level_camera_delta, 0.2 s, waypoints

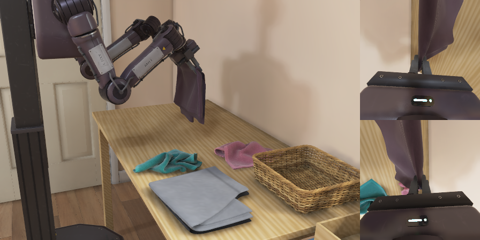R 75 309 1525, 57 79 24, 73 -61 30, 8. L -7 310 1724, 56 79 23, -73 61 -30, 8. Base. Camera 623, 0 33 95, 100 -1 0

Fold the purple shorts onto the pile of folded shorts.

R499499500500500499497 L500500501499500502498 B500500500
